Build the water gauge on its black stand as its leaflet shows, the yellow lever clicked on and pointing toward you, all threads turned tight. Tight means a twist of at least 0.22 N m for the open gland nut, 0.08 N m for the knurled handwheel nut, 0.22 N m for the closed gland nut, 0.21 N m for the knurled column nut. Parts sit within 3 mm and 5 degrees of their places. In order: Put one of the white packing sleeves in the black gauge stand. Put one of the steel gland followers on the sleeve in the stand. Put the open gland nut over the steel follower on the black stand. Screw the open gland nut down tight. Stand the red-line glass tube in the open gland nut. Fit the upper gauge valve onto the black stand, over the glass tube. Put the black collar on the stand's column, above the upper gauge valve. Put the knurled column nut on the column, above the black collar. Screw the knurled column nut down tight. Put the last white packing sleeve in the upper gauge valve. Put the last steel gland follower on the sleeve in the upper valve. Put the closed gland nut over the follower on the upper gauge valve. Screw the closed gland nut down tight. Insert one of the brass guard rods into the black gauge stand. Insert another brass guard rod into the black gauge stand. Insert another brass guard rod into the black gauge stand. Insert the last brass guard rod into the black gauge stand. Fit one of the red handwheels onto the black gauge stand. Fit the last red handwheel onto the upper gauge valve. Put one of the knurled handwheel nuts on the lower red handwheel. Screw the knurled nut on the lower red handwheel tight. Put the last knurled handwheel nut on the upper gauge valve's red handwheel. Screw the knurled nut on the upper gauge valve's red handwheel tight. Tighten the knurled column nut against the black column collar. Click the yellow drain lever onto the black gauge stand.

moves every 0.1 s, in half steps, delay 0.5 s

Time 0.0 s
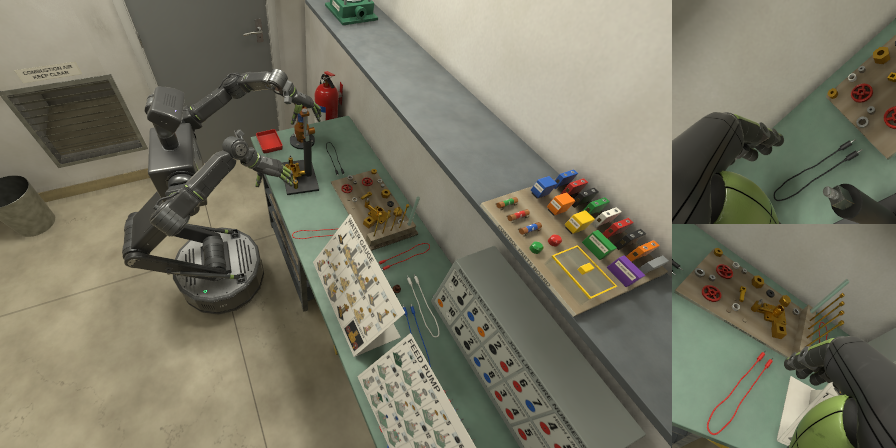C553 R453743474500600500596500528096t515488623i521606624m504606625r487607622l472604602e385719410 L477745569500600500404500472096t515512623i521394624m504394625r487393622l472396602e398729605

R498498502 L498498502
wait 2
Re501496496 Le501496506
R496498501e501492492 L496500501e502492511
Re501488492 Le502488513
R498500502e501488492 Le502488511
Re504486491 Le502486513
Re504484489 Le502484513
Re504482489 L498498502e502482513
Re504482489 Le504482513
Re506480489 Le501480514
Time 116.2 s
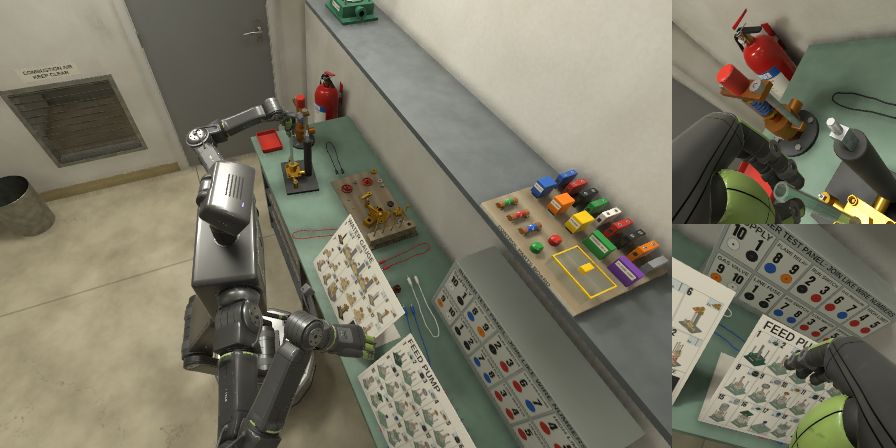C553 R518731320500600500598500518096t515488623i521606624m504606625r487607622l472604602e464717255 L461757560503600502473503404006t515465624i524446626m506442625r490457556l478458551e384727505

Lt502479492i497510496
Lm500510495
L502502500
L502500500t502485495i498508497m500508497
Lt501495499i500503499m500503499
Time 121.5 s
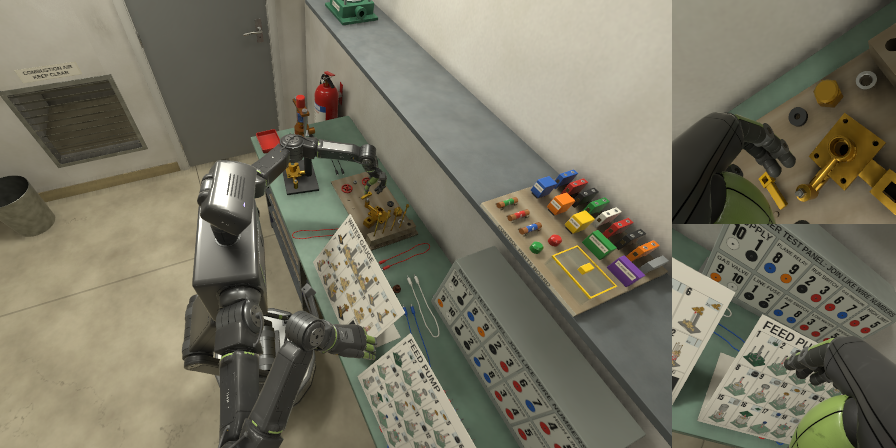C553 R518731320500600500598500518096t515488623i521606624m504606625r487607622l472604602e464718255 L557794506473595486415470456046t515484624i524423626m506423625r490460566l479461560e472736507

hold
hold
hold
hold
L498498500
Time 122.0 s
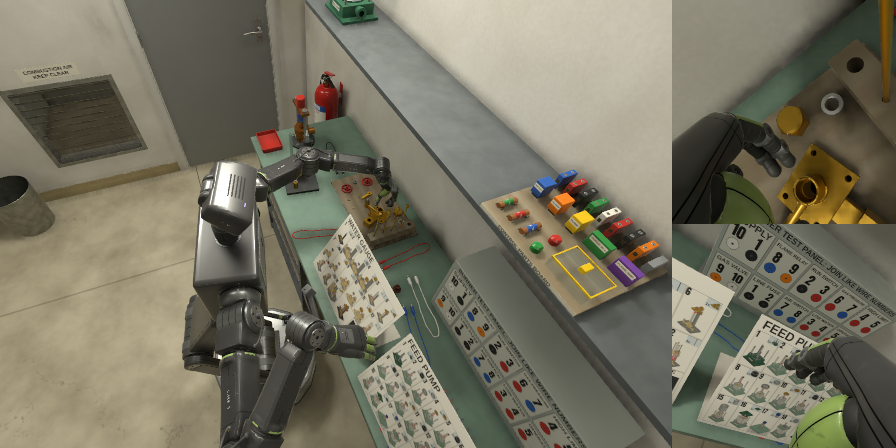C553 R518731320500600500598500518096t515488623i521606624m504606625r487607622l472604602e464718255 L566801501470594487413467464046t515484624i524423626m506423625r490460566l479461560e482739498

L496498502
hold
hold
hold
L498512500500498500500
L498530502
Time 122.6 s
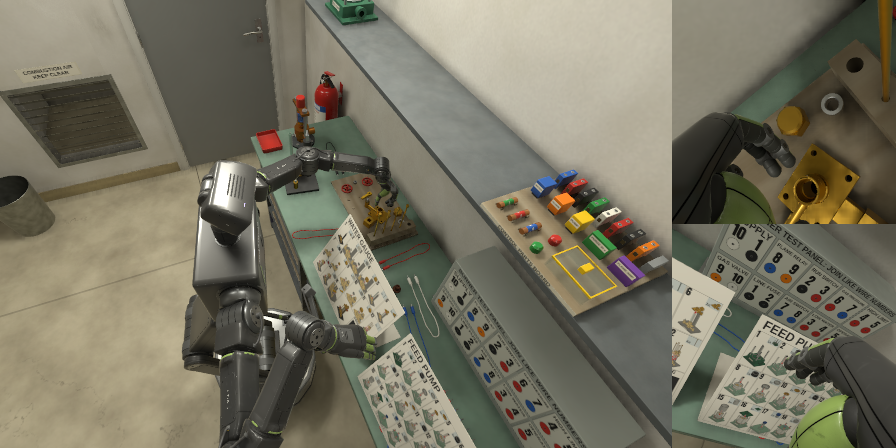C553 R518731320500600500598500518096t515488623i521606624m504606625r487607622l472604602e464718255 L566801501470595487413467464046t515484624i524423626m506423625r490460566l479461560e482739499

L498548502
L498558502502498500500
L498550500
L498532500
L498514502
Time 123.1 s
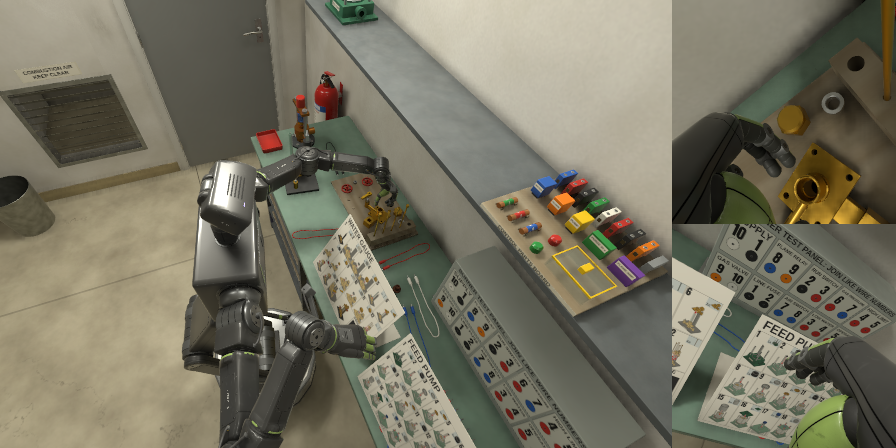C553 R518731320500600500598500518096t515488623i521606624m504606625r487607622l472604602e464718255 L565803501470595487413467463046t515484624i524423626m506423625r490460566l479461560e482740498

hold
hold
Lt500494500i500505500m500504500
hold
Lt500494500i500506500m500504500
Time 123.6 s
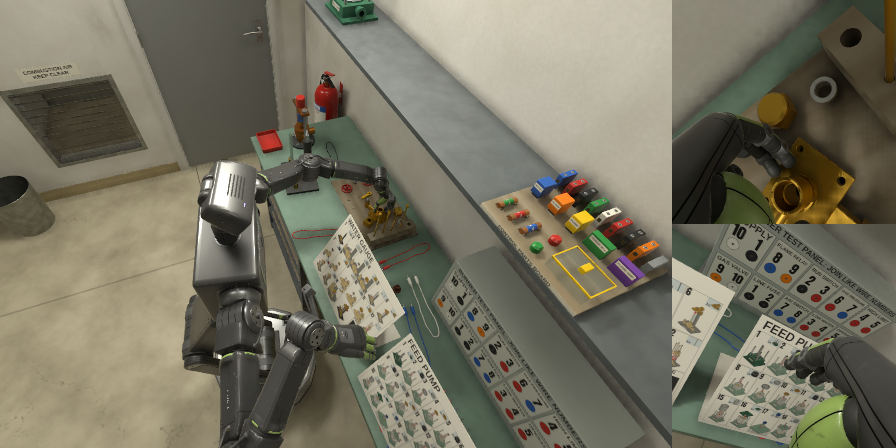C553 R518731320500600500598500518096t515488623i521606624m504606625r487607622l472604602e464718255 L565816502470595487413467462046t515484624i524423626m506423625r490460566l479461560e484745495

Lt500496500i500506500m500504500
Lt500496500i500506500m500504500
Lt500496500i500506500m500504500
Lt500501500i500506500m500504500
Li499501500m500504501
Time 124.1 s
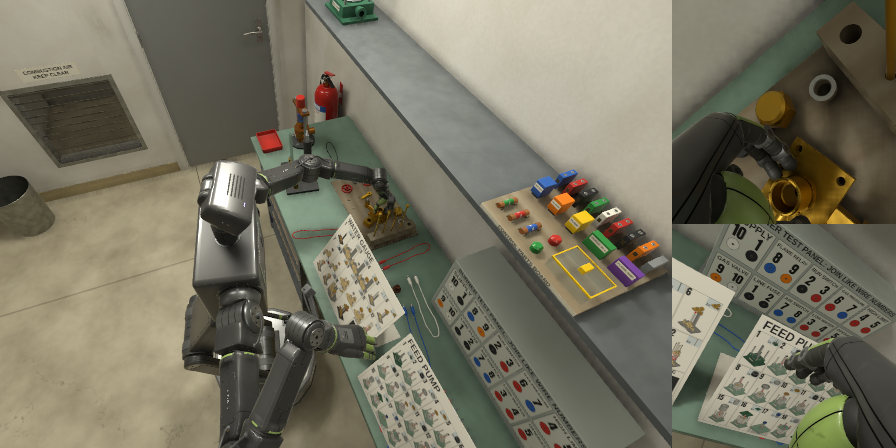C553 R518731320500600500598500518096t515488623i521606624m504606625r487607622l472604602e464718255 L565816502470595487413468462036t515478624i524428626m506427625r490460566l479461560e484745495

Lm500504501
Lt500498500i499503499m500499500
Lt502482496i499511497m500506497r500500499l500499499
Lt503468490i498517495m499513494r500500497l501500497
Lm499514494
L496494500i498516495m499515494r500500497l501499497
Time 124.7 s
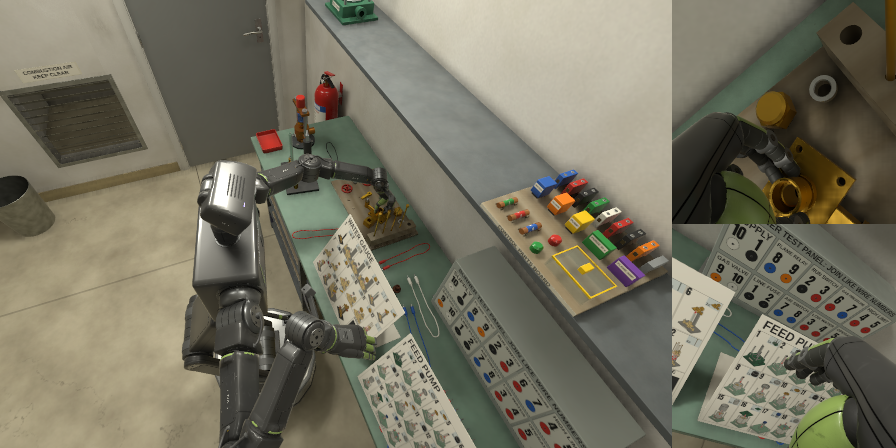C553 R518731320500600500598500518096t515488623i521606624m504606625r487607622l472604602e464718255 L566816502470595487413468462030t515478624i523434626m506433626r490460566l479461560e484745495

L496486500t503471490r500500497l501500497
L498474500t503469489i497517494m500517493
L500462500t504466486i497519493m500519492r500500497l500500498
L500448500498500500500t504463483i496522491r500500497l500500498
L498438498t506461482i496523491m499518492l500500498
L500452498m499519491r500499497l500499498
